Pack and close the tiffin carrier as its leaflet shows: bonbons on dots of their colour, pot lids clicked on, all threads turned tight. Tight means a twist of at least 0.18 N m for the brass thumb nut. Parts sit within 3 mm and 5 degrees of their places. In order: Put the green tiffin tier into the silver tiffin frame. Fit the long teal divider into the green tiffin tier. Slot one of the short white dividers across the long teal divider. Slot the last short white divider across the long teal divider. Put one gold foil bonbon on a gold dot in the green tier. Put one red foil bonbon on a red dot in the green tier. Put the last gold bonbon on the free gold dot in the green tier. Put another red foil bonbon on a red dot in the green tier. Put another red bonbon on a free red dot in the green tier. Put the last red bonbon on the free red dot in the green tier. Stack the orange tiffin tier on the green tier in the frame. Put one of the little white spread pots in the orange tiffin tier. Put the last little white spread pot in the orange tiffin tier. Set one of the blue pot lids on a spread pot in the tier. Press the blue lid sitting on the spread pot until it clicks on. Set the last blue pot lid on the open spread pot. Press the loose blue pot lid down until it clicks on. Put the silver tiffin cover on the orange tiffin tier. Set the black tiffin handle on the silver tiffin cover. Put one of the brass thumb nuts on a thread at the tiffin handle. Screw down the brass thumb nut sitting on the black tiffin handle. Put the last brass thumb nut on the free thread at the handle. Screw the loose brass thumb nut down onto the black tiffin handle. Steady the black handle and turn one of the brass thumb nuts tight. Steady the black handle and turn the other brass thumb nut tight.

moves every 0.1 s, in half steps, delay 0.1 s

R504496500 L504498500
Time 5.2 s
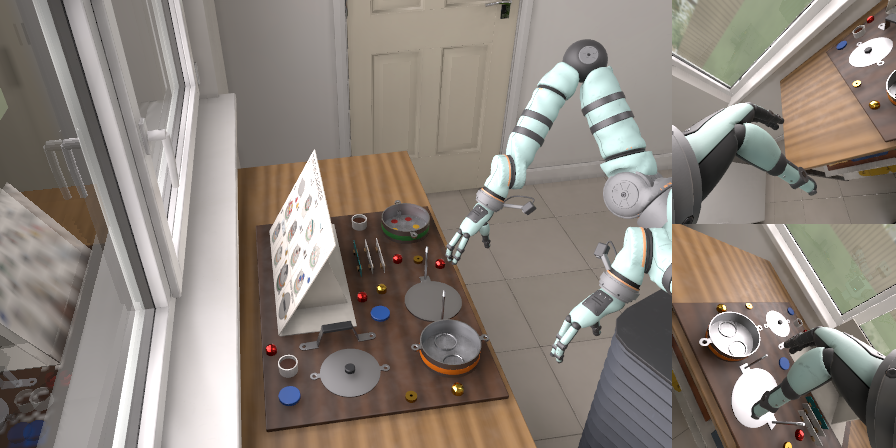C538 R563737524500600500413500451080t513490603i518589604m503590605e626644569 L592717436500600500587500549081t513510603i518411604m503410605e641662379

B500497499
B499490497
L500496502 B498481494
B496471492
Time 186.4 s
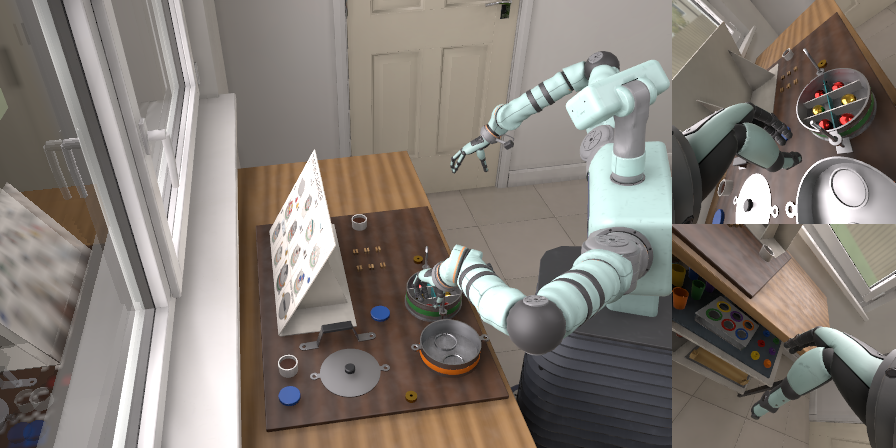C538 R592773667500600500400500506080t513490603i518589604m503590605e674688657 L539762508500600500561500421022t512478605i518443605m503444605e568692422

L501544482
L501540490
L502524496
L502506498
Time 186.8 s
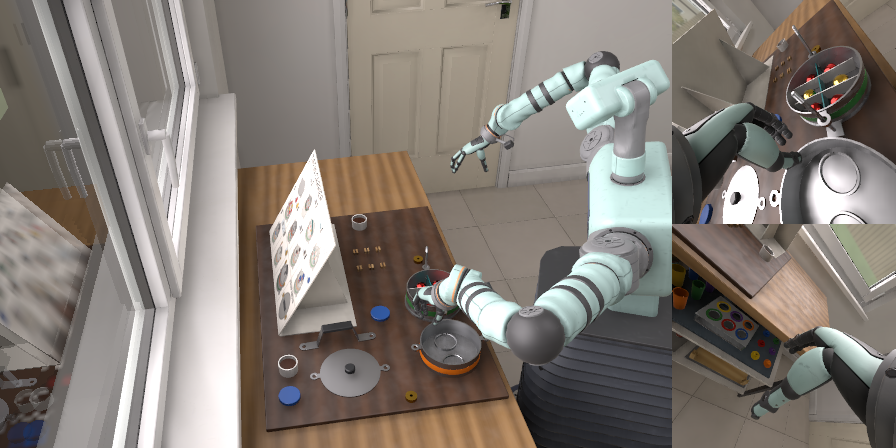C538 R592773667500600500400500506080t513490603i518589604m503590605e674688657 L539771506500600500561500421022t512478605i518443605m503444605e567695421

hold
hold
L502510498
L502522500
L502528500
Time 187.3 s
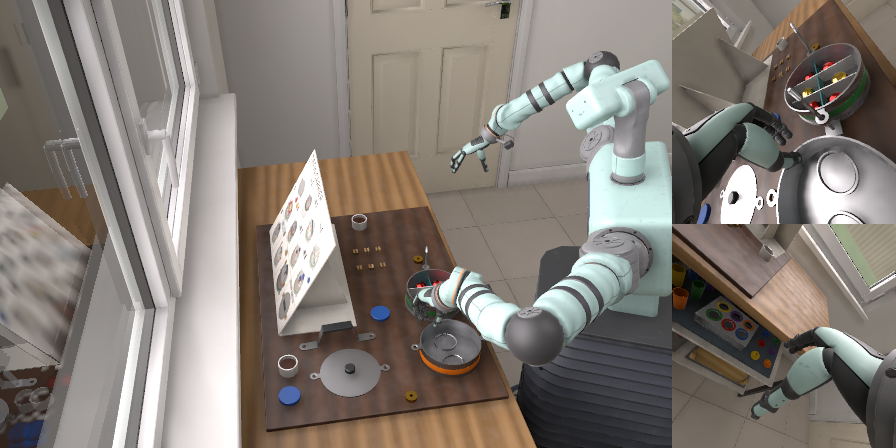C538 R592773667500600500400500506080t513490603i518589604m503590605e674688657 L539772505500600500561500421022t512478605i518443605m503444605e567696421

L502528500
L502528498
L502524498
L502512498
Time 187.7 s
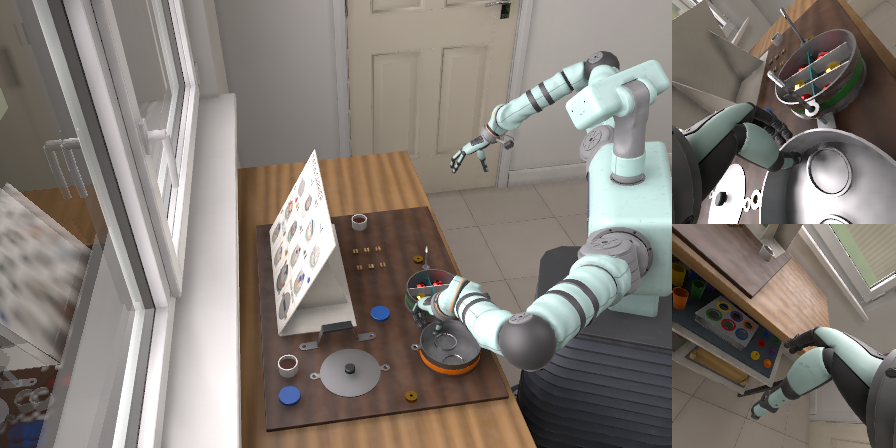C538 R592773667500600500400500506080t513490603i518589604m503590605e674688657 L539779506500600500561500421022t512478605i518443605m503444605e565700422

L502502498
hold
Lt500496500i500502500m500503500
Lt500494500i500504500m500505500
Li500504500m500506500
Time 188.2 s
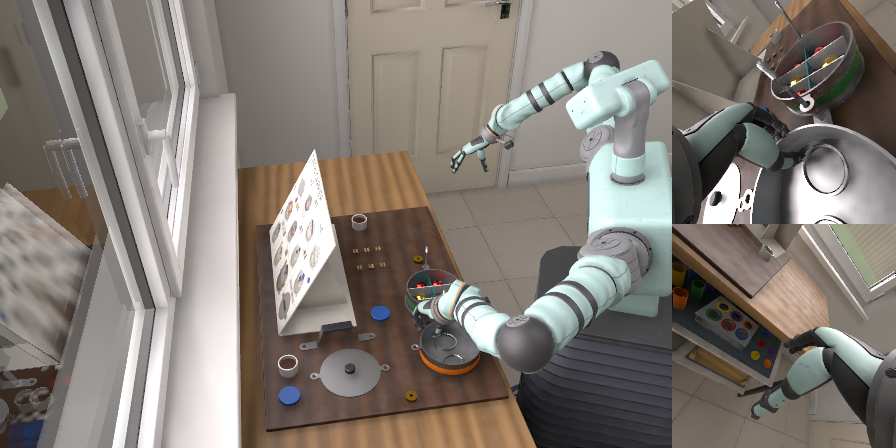C538 R592773667500600500400500506080t513490603i518589604m503590605e674688657 L539781506500600500561500421019t513476605i518444605m503445605e565702422

Lt500494500i500505500m500506500
Lt500495500i500505500m500506500
Lt500495500i500505500m500506500
Lt500495500i500505500m500506500
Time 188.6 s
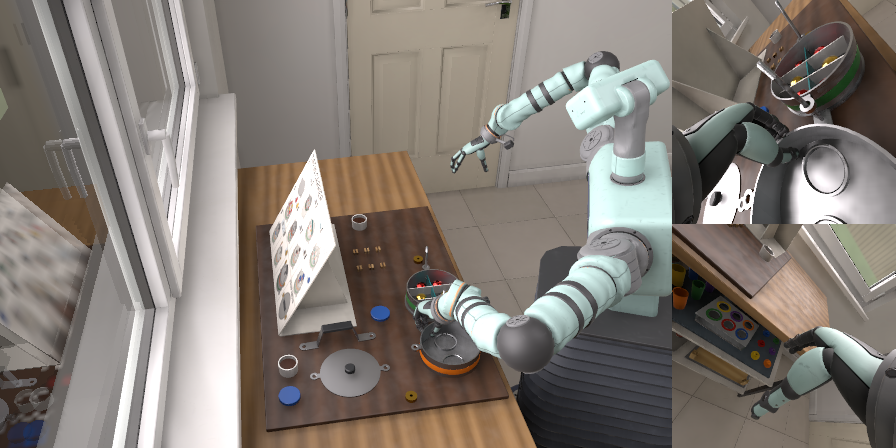C538 R592773667500600500400500506080t513490603i518589604m503590605e674688657 L539781506500600500561500421008t513470605i518449605m503451606e565702422

Lt500494500i500505500m500505500
L502494500498500498500i500505500m500502499
L500480500489500493500t500497499m500502499
L498462502483502487500t502479490i499512494m501509495
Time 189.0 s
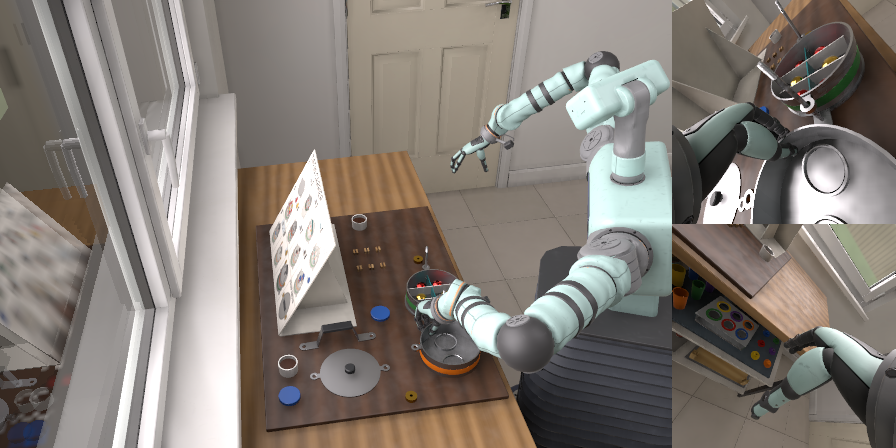C538 R592773667500600500400500506080t513490603i518589604m503590605e674688657 L539780506501600498561498421000t513467606i518455606m503455606e564700424

L500444506483508487500t506462475i498523486m502515491
L502434506487518489500t509453460i497529477m502519487
L507426508492528495500t509455462i497529479e505452510
L509422509496534498500t509455462
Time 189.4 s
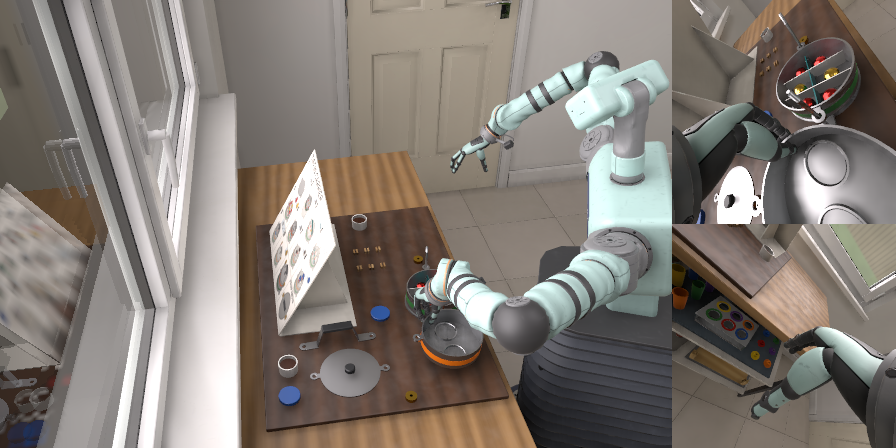C538 R591773667500600500400500506080t513490603i518589604m503590605e674688657 L539770506508599488555485418000t513465604i518457604m503457605e563693426

L509420511500538500500m502519488
L509420513500538500500
L509420515500538500500
L509422519500538498500
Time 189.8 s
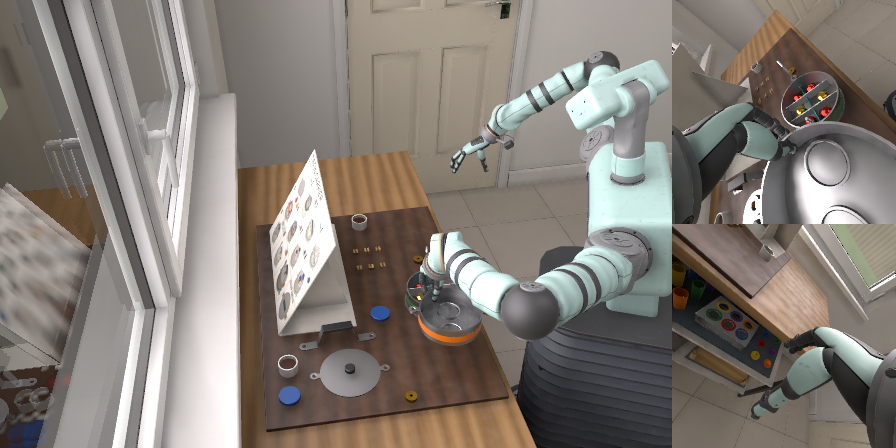C538 R592773667500600500400500506080t513490603i518589604m503590605e674688657 L540754509504599485531484406000t514464604i518457604m503457605e565686426

L512424521500538498500
L514426525500538500500
L518430531500538500500
L521436535500538500500
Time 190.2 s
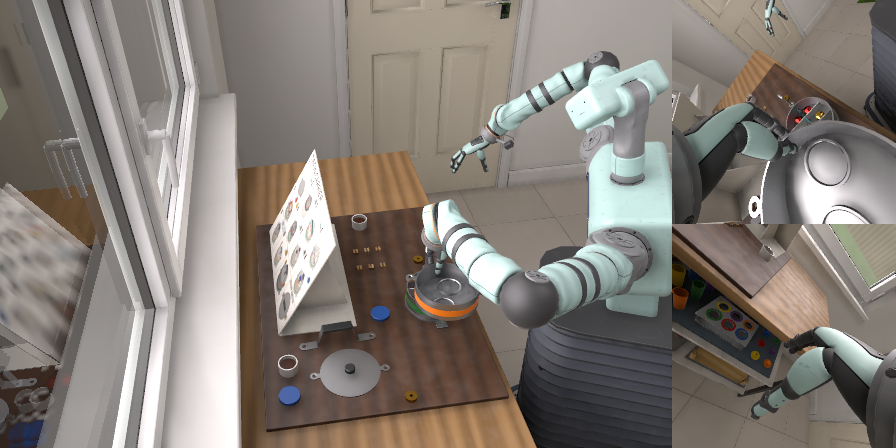C538 R591773667500600500400500506080t513490603i518589604m503590605e674688657 L543738514500599484503484401000t514464604i518457604m503457605e565682429

L525446544500536500500
L528458552498536500500
L530482554498534500500e468488559
L530502554500532500500e468498559
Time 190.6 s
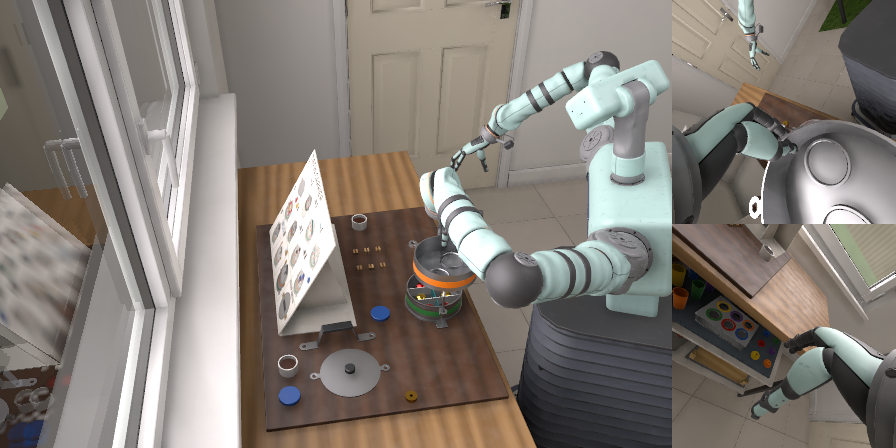C538 R592773667500600500400500506080t513490603i518589604m503590605e674688657 L547726523496599484475484405000t514464604i518457604m503458605e560678438

L530522552500534498500e466510559
L528540548500536500500
L525550544502536500500
L523554540500538500500
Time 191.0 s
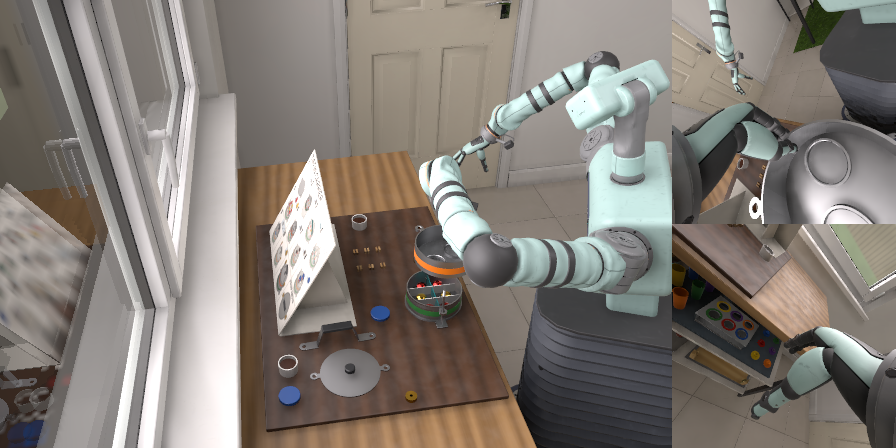C538 R592773668500600500400500506080t513490603i518589604m503590605e674688657 L554731535492599486451484414000t514464604i518457604m503458605e553680451

L521558535500538500500t507455462
L518562529500536502500
L516564521500530502500
L511564515500524500500
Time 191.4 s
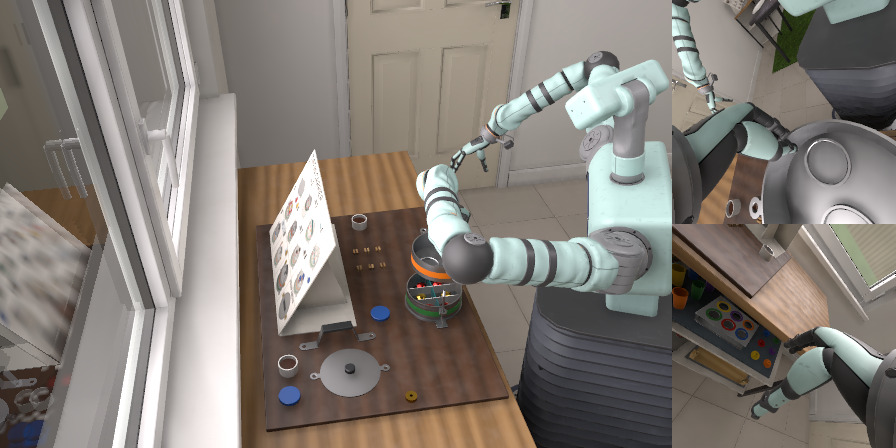C538 R592773668500600500400500506080t513490603i518589604m503590605e674688657 L558747545488599489427484434000t514464604i518457604m503457605e546692465

L506560506502514500500e492536521
L504550500e495528510
L504526496500500502500
hold
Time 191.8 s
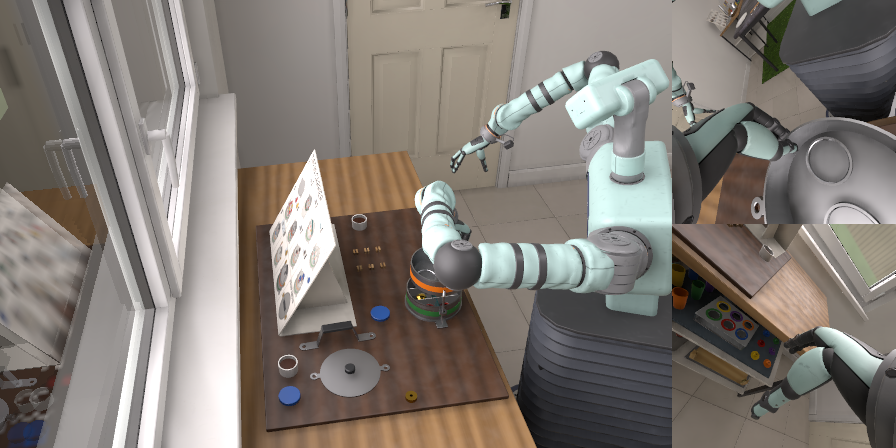C538 R592773668500600500400500506080t513490603i518589604m503590605e674688657 L559759546488599491421485440000t515464604i518457604m503459605e544698467

hold
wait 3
Lt505455462
L500496496
hold
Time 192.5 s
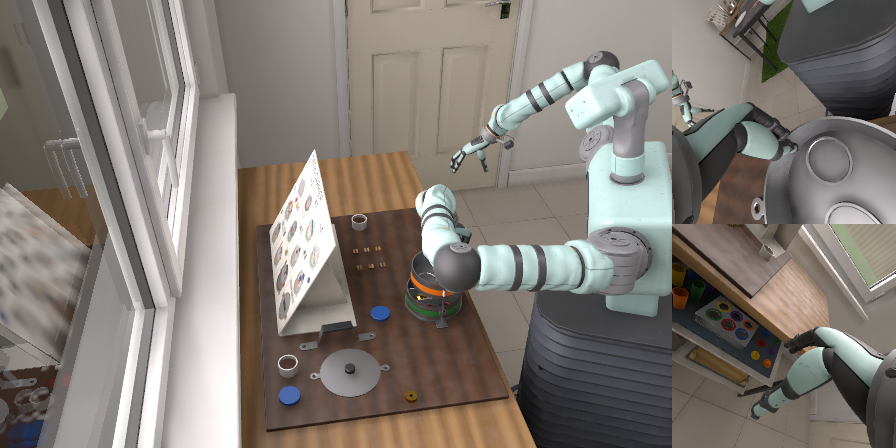C538 R592773668500600500400500506080t513490603i518589604m503590605e674688657 L559760546488599491421484440000t515464604i518457604m503458605e544698467

hold
hold
L502496498498506500500
L502496498498512498500
L502494500500514498500
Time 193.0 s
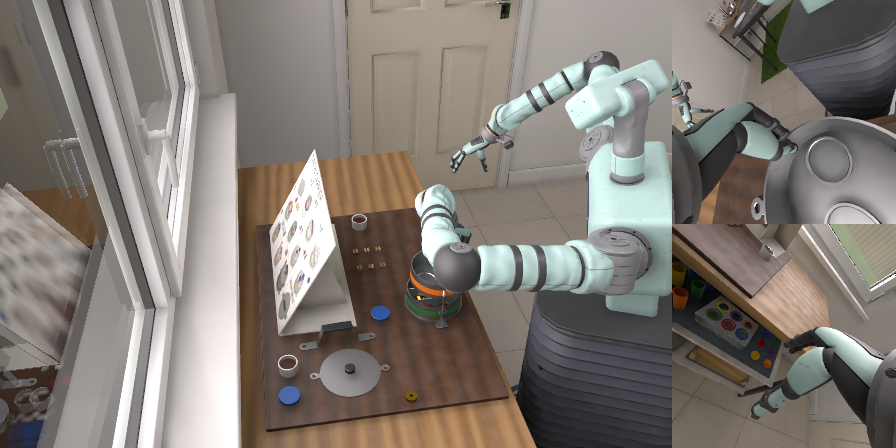C538 R592773668500600500400500506080t513490603i518589604m503590605e674688657 L559760546488599491420484442000t515464604i518457604m503458605e544698468

L500494500500514498500
L500496500498514498500
L502498500498512498500
L502506498500508498500t504455462i497528480
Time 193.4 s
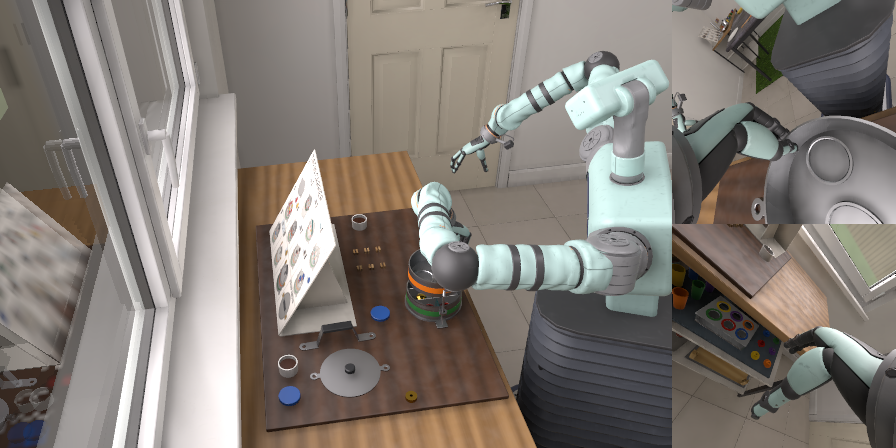C538 R592773668500600500400500506080t513490603i518589604m503590605e674688657 L559759547489599491413486452000t515464604i518457604m503458605e544700471

L500516496
L502524496
L502528498
L502524498
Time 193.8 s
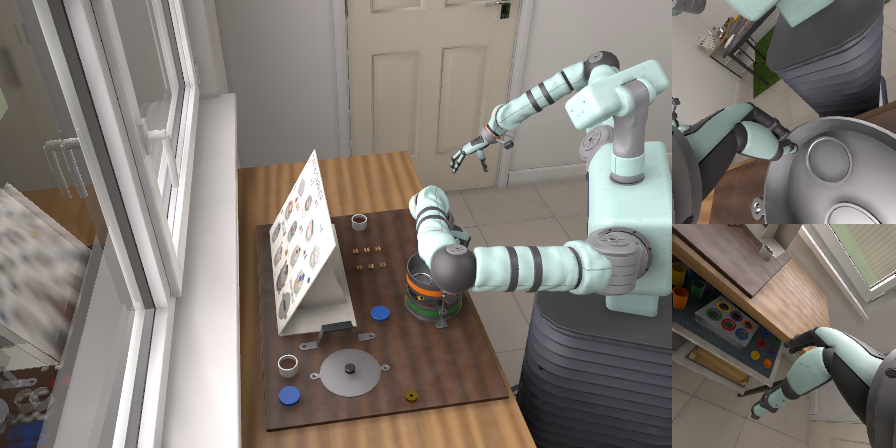C538 R592773668500600500400500506080t513490603i518589604m503590605e674688657 L559763547490599492412487454000t515464604i518457604m503458605e544703471

L502516498
L502506498
hold
hold
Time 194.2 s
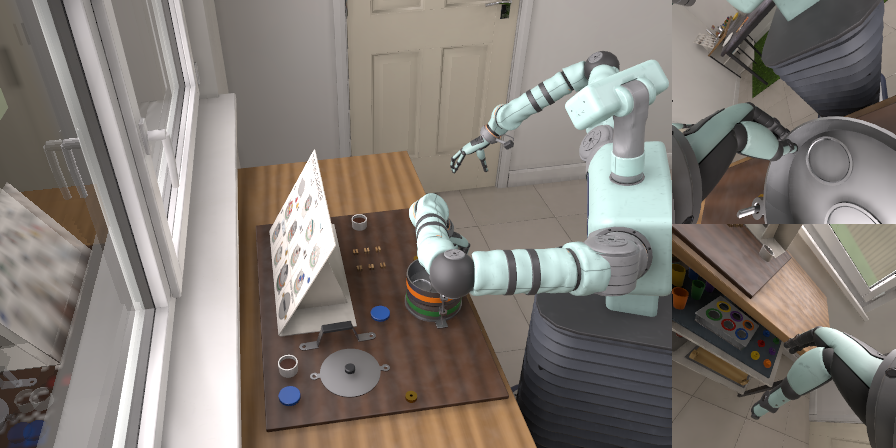C538 R592773668500600500400500506080t513490603i518589604m503590605e674688657 L559768547490599492412487454000t515464604i518457604m503458605e543706471

L502496498
hold
Ri501500500m501500500
Ri502500500
Rm502500500
Lt503455462
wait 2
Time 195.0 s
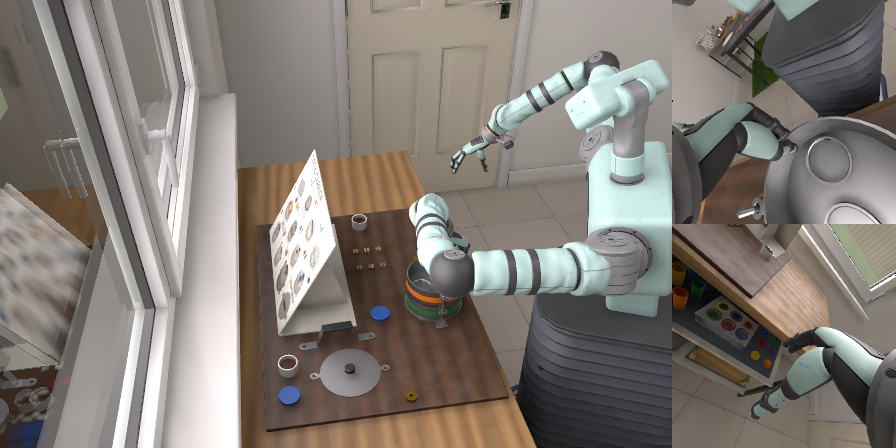C538 R592773668500600500400500506080t513490603i520589604m505590605e674688657 L559768547490599492412487454000t514464604i518457604m503458605e543706471

Lt503456462i497527480
R498494496t500502501i500495501m500497500 Lt503457462i497526480
R483484487502496500500t500508501i500489501m500492500 Lt503455462i497527481
R462472475500490500500t500512501i500486501m500488500 L502498498t502462474i498522487m501513492
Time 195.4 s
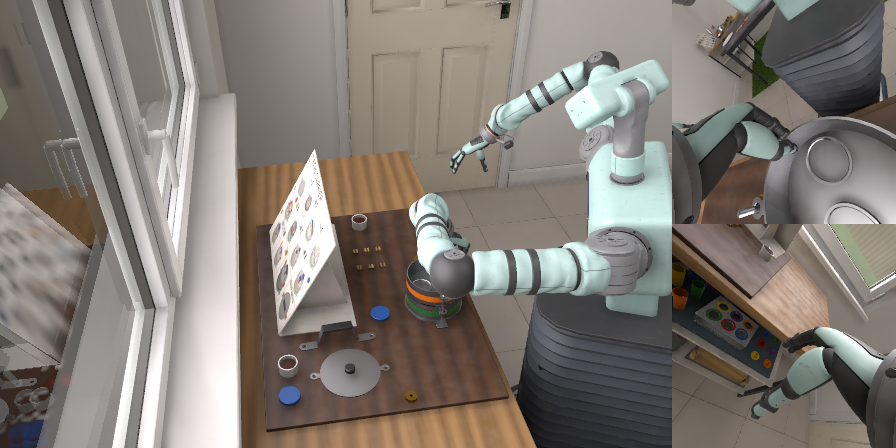C538 R590772667500600500400500505080t513491604i520584605m505587605e674688657 L559768547490599492412487454000t514464604i518457604m503458605e543706471

R439464462500486500500t500512501i500489500m500488500 Lt498486494i499508497m500505498
R420460452500482500500i500496500m500495500 Lt500501500i500499500m500499500
R410464446500480500500t500506499i500498500m500495500 Lt500501500m500499500
R408470445500480502500t500501499i501500500m500499500e429560517 Lt500501500i500499500m500498500
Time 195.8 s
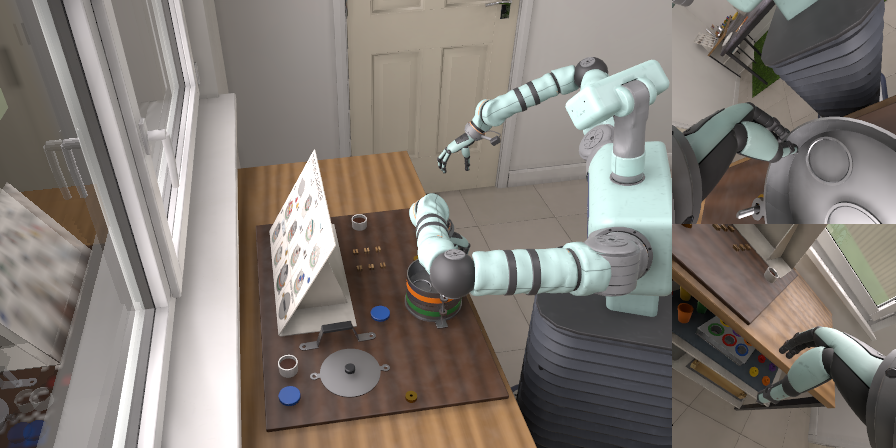C538 R576766659501600500400501494059t513504606i520574605m505577605e668693659 L559768547489599492412487454000t514466605i518455605m503458605e543706471

R408476443502482502500t500507500i500492499m500491499e425564512 Lt500501500i500498500m500497500
R408480443500482502500t500499500i500499500m500498500e410556503 L502496498t499505500i500494500m500492500
R406486443500480502500t500512499i499495500m500494499e401550493 Lt499510499i500489500m500489499
R406488443502480502500t500498499i500504500m500502500 Li500491501m500491500
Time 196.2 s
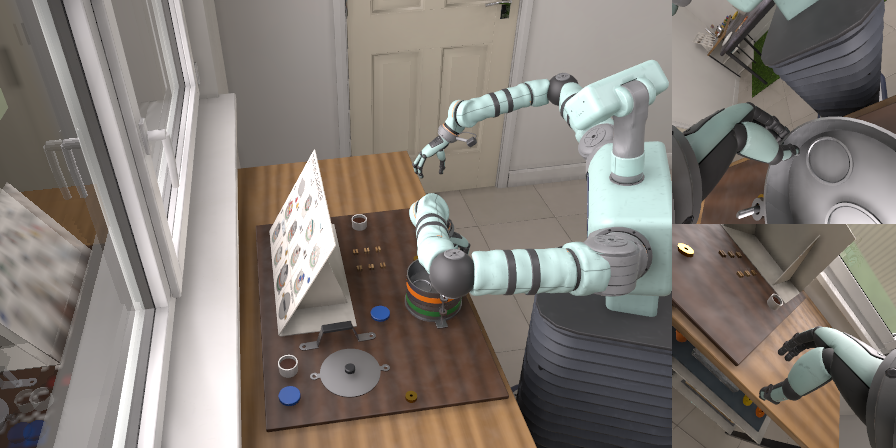C538 R555762647500600500402500479051t513507605i520570605m505571605e652705662 L559768547489599491412487454005t514469605i518451604m503452605e543706471

R407496441502482502500 Lt499505500i500496501
R405498441500482502500 L502494498
R406504443500480502500 L502486498
R408508445500480502500 L500474498
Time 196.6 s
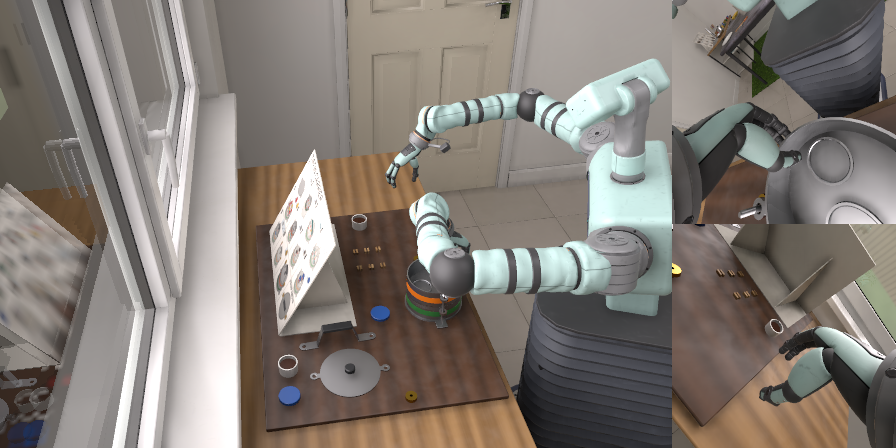C538 R531762634500600500407500463054t513506604i520573605m505573605e624716654 L559767547489599491412487454018t513476604i518445606m503445605e544705471

R408514445500482502500 L500458496500498500500
R410520445502482502500 L495444492500494498500
R412528446502488502500 L485446481502486498500
R420536452 L472454470504476498500
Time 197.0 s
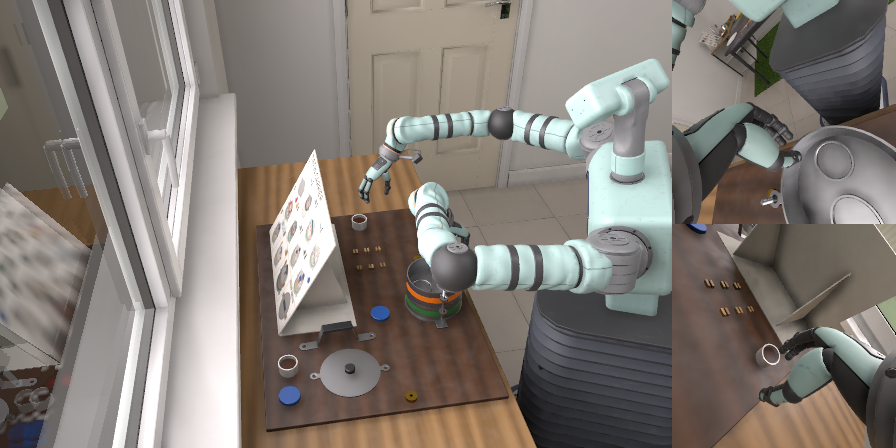C538 R510766622501600500413501452054t513506604i520573605m505573605e602721638 L557757545490599491415487449018t513476605i518445605m503445605e544699468

R447540466502498502500 L461460463504470496500
R475538482 L455466457504468496500e512484447
R492522495 L450474454504468498500e516486443
L446480450504466498500e518492443
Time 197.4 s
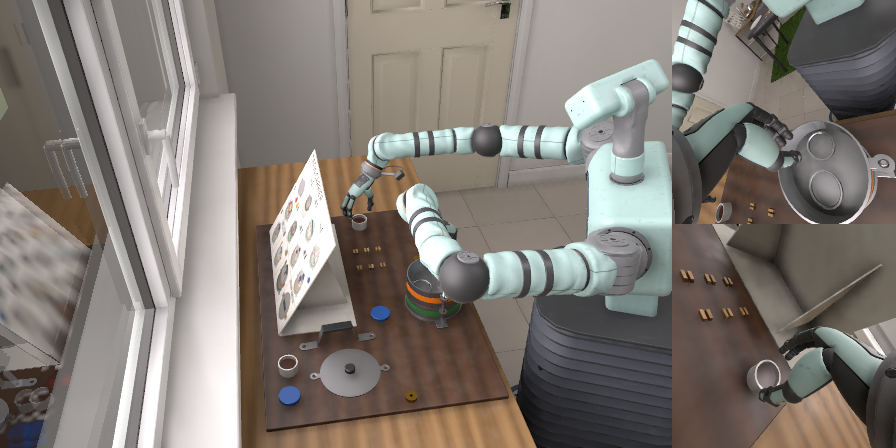C538 R502774617501600500413501450054t513506604i520573605m505573605e594724627 L548751538495600493427491433018t513476605i518445605m503445605e546696458

L444486448504466498500
L444492448504466498500
L444494448506466498500
L444498448506466500500
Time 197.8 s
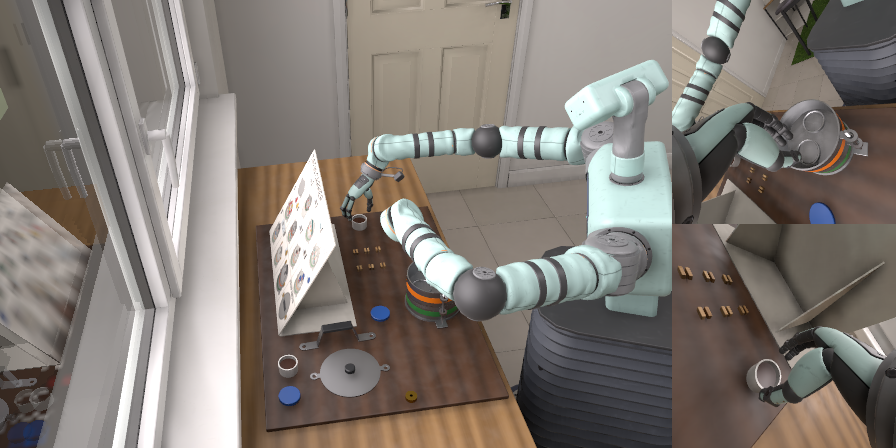C538 R502774618500600501413500451054t513506604i520573605m505573605e594724627 L536748527499600495447495416018t513476605i518445605m503445605e550695446

L444500448504466500500
L446500450504468500500
L453498457504472500500
L463498465504478500500e511500483
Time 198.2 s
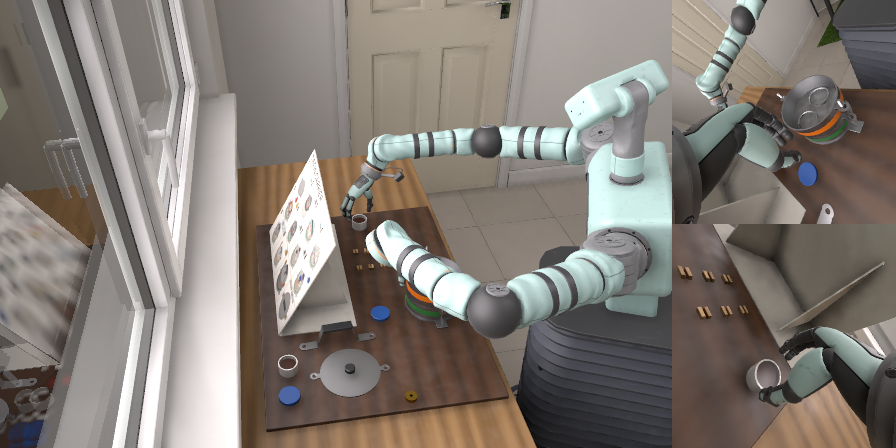C538 R502774618500600501413500451054t513506604i520573605m505573605e594724627 L523749516500600499469499405018t513476605i518445605m503445605e555696437

L481498481502486502500e506494494
Le500500500
hold
hold
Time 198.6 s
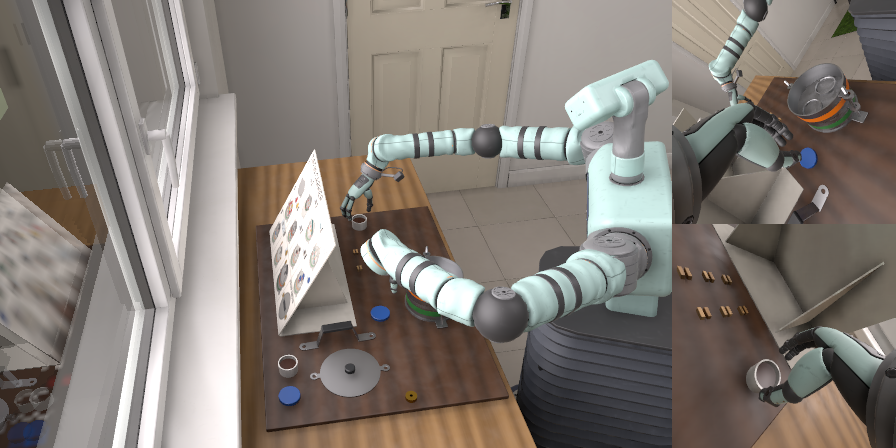C538 R502774617500600501413500451054t513506604i520573605m505573605e594724627 L519749512500600501477501403018t513476605i518445605m503445605e557695434

L502496500
hold
L504496502
R506496500
L504498504
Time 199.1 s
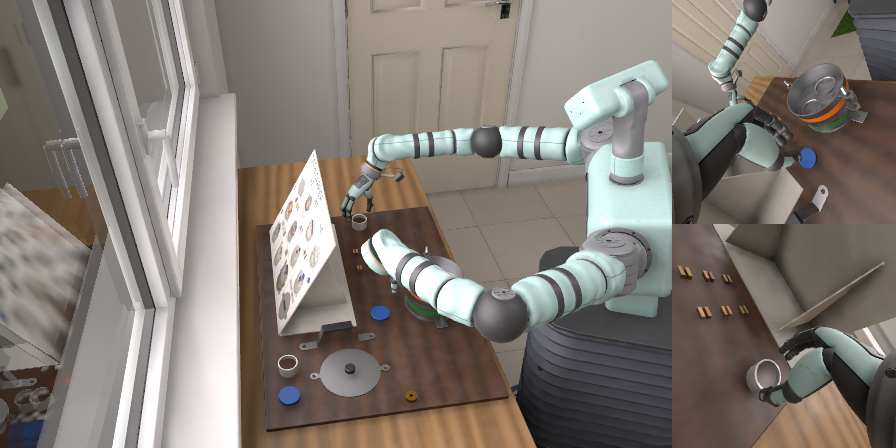C538 R502774617500600501413500451054t513506604i520573605m505573605e594724627 L519749512500600501477501403018t513476605i518445605m503445605e557695434

L504498502
hold
hold
R504508500498502502500
R504522502
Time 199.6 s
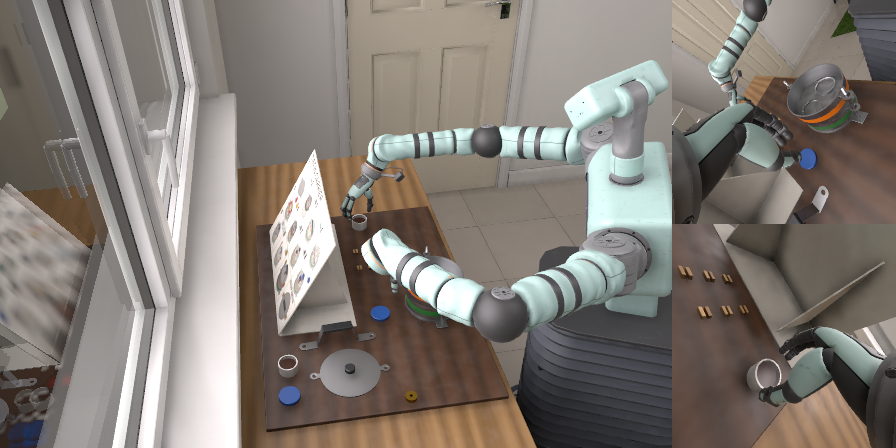C538 R502774618500600501413500451054t513506604i520573605m505573605e594724627 L519749513500600501477500403018t513476605i518445605m503445605e557695434

R504528502
R504524500
R504512498
R506502500
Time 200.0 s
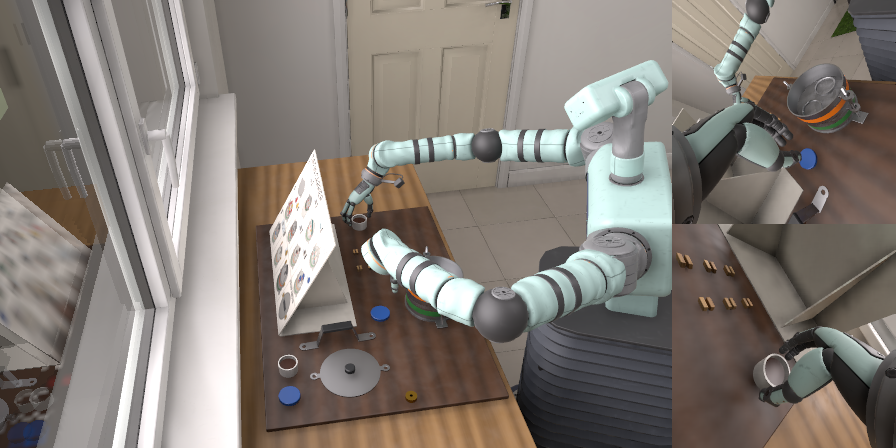C538 R502780618499600500413499452054t513506604i520573605m505573605e594727625 L519749513500600501477500403018t513476605i518445605m503445605e557695434

hold
Rt500504500i500496500m500497500
Rt500506500i500494500m500495500
hold
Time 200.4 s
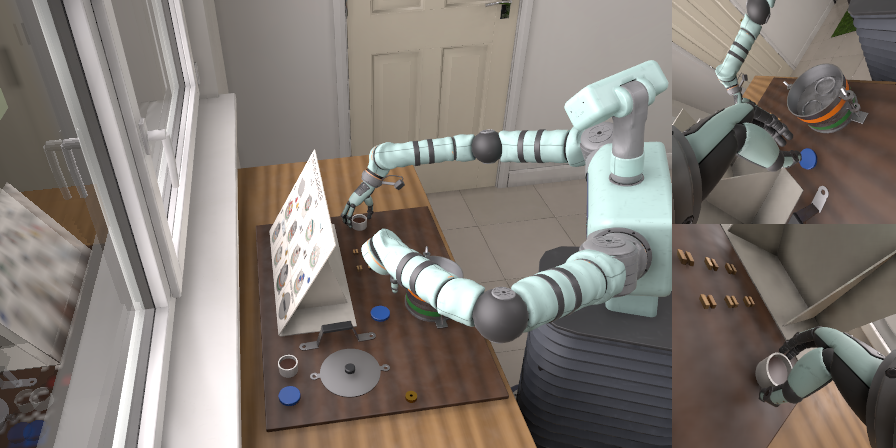C538 R502781618499600500413499452054t513506604i520573605m505572605e594728626 L519749512500600501477500403018t513476605i518445605m503445605e557695434

Rt500505500i500495500m500495500
Rt500504500i500495500m500495500
Rt500504500i500495500
Rt500499500i500495500m500496500
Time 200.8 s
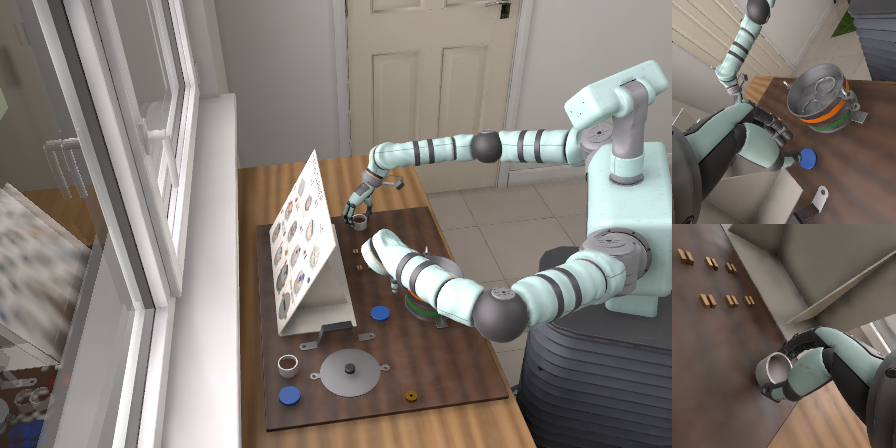C538 R502781618499600500413499452041t513512604i520566605m505566605e594728625 L519749512500600501477500403018t513476605i518445605m503445605e557695434

Rt500503500i500499500m500499500
Rt500508499i500499500m500498500
Rt501513498i500497499m500497499
R504494500
R506478496500498500500t501511499i499494500m500494499
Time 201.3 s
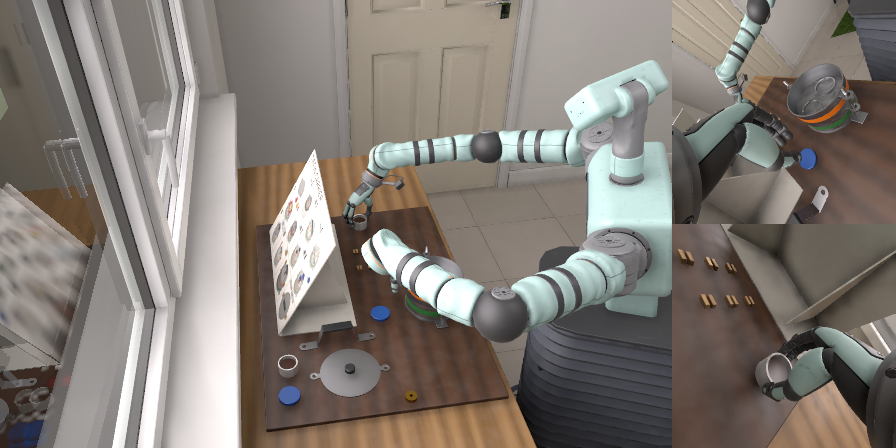C538 R502781618499600500413499452039t513513604i520565605m505565605e594728625 L519749512500600501477500403018t513476605i518445605m503445605e557695434

R511460489500496500500i499494500
R526450468500486500500e514480525
R540444447500478500500e518478533
R549442432500472500500
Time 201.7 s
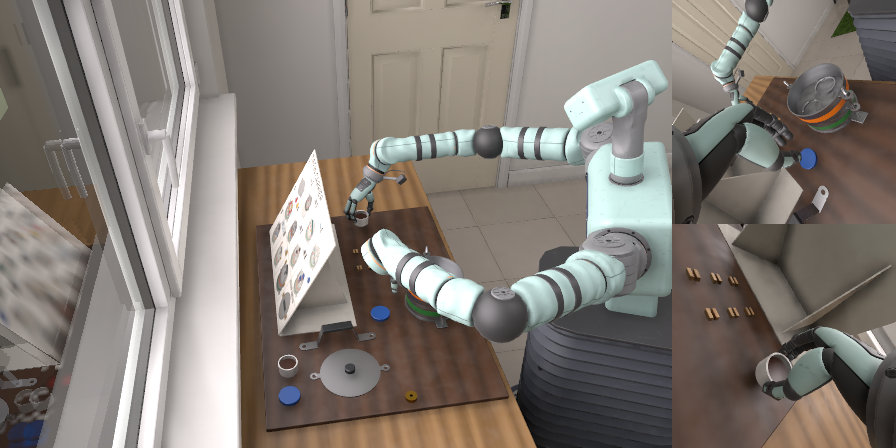C538 R504774614499600500415500447037t513514605i520564606m505564605e596725630 L519749513500600501477501403018t513476605i518445605m503445605e557695434

R551442426498470500500
R553442424498470498500
R553446424500470498500
R554450422500470498500
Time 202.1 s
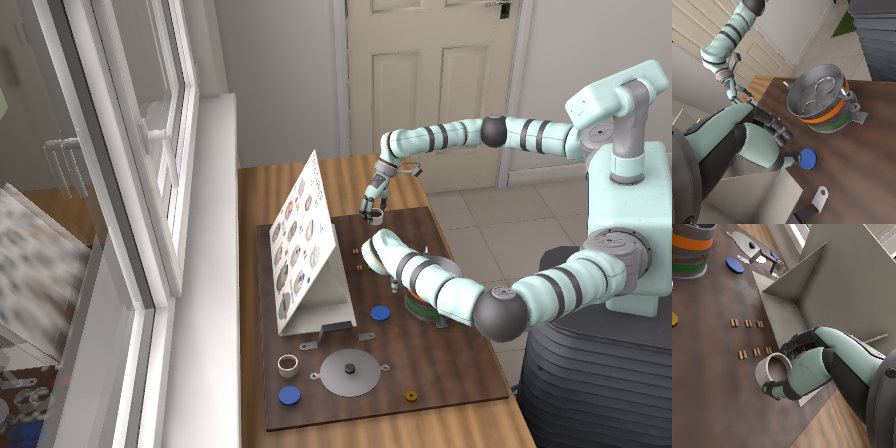C538 R514762599499600500428499431037t513514605i520564606m505564605e600721636 L519749513500600501477501403018t513476605i518445605m503445605e557695434

R554450420498470498500
R554452420498470500500
R556456418498468500500
R558460416498468498500
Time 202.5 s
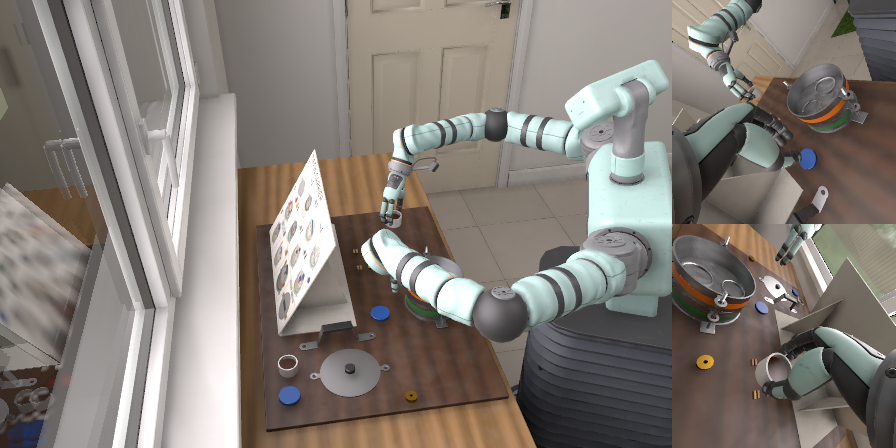C538 R525753582499600500445500417037t513514605i520564606m505564605e600717637 L519749512500600501477500403018t513476605i518445605m503445605e557695434

R558466416500470498500
R558474414500470500500
R558480414498470500500e478490472
R560490413498470498500
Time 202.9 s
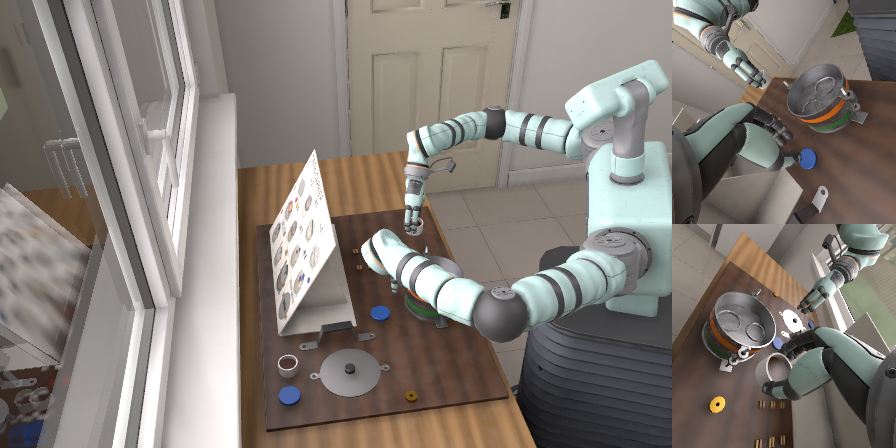C538 R537746563499600501465500406037t513514605i520564606m505564605e597714633 L519749512500600501477500403018t513476605i518445605m503445605e557695434

R560502415500470498500
R556522420500470500500
R551538428498472500500
R536552449498478500500
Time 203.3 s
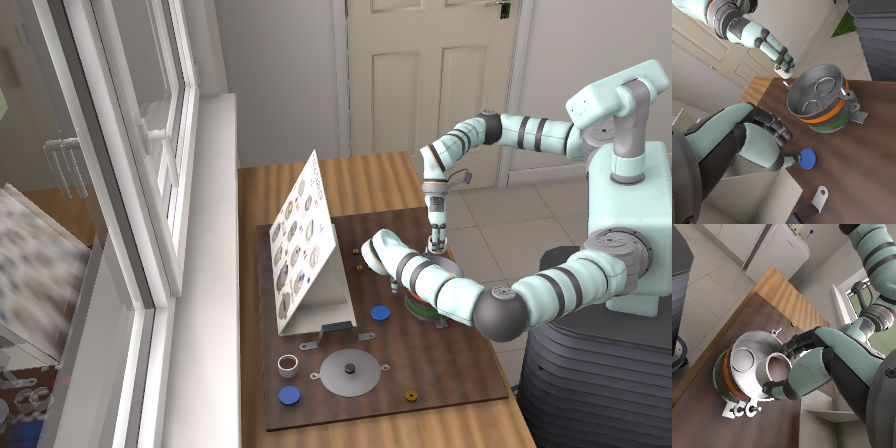C538 R549747545499600501487500401037t513514605i520564606m505564605e592715626 L519749512500600501477501403018t513476605i518445605m503445605e557695434

R522558472500486500500
R511554491
R504546500
R502526502
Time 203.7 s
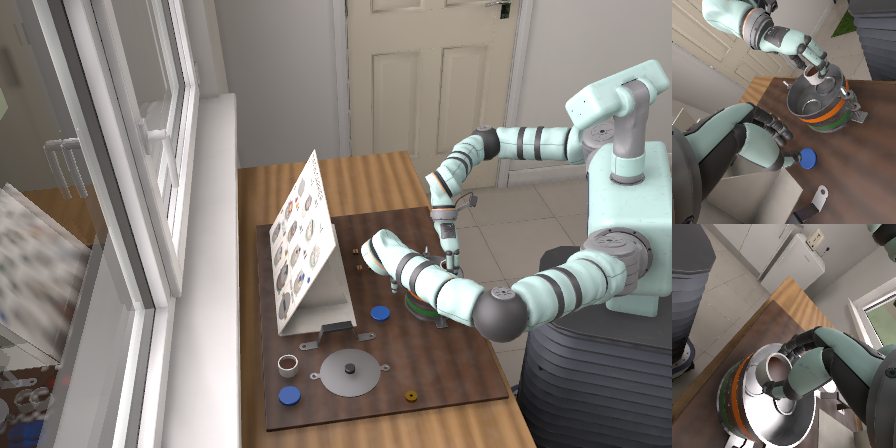C538 R554761537500600500499500400037t513514605i520564606m505564605e591725621 L519749512500600501477501403018t513476605i518445605m503445605e557695434

hold
hold
hold
hold
hold
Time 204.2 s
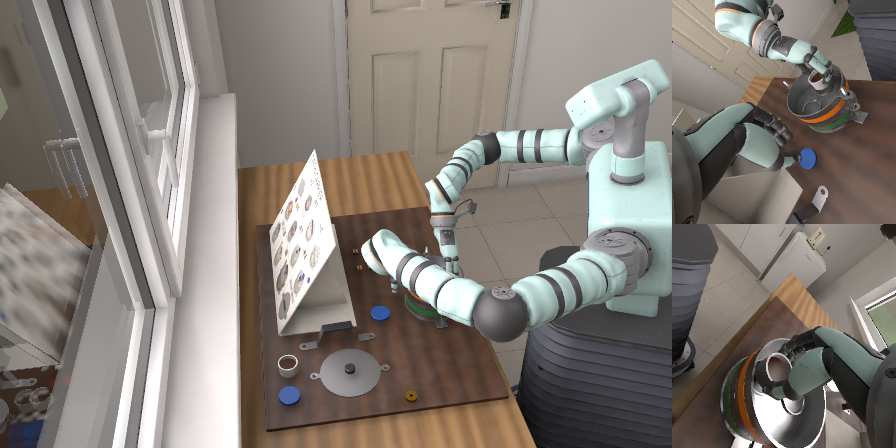C538 R554764537499600500499500400037t513514605i520564606m505564605e591726621 L519749512500600501477501403018t513476605i518445605m503445605e557695434

R502498502
hold
R502498502
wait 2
R502504502
R502512502498500500500
R502514500
